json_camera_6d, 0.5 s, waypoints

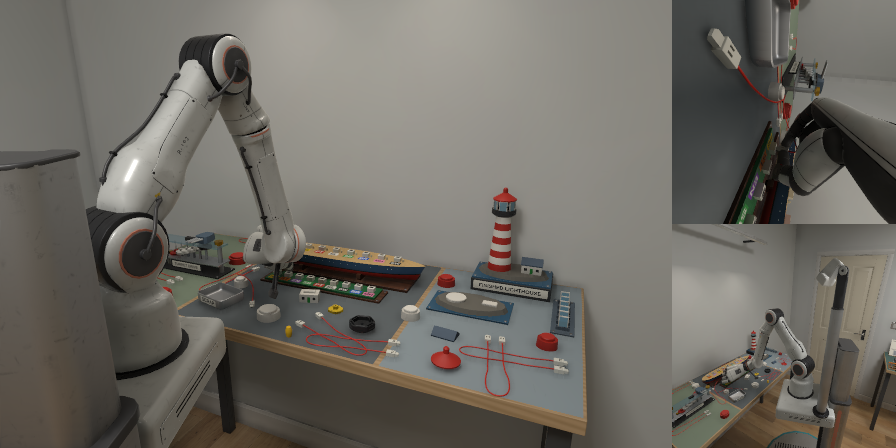R -163 118 1343, 32 30 90, -90 -18 39, 0, tips 25 53 154, 26 80 156, 9 64 89, -15 61 79, -32 59 72. Base. Camera 534, -2 -96 -29
{"arm": {"position": [-0.163, 0.118, 1.343], "rotation": [-0.282, 0.935, -0.216, -0.903, -0.183, 0.389], "gripper": 0.000, "thumb": [0.025, 0.053, 0.154], "index": [0.026, 0.080, 0.156], "middle": [0.009, 0.064, 0.089], "ring": [-0.015, 0.061, 0.079], "little": [-0.032, 0.059, 0.072]}, "base": [0.000, 0.000, 0.000]}

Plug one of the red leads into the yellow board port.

{"arm": {"position": [-0.161, 0.123, 1.345], "rotation": [-0.282, 0.935, -0.217, -0.903, -0.182, 0.389], "gripper": 0.000, "thumb": [0.029, 0.078, 0.140], "index": [0.031, 0.057, 0.142], "middle": [0.009, 0.064, 0.089], "ring": [-0.015, 0.061, 0.079], "little": [-0.031, 0.060, 0.071]}, "base": [0.000, -0.001, 0.000]}
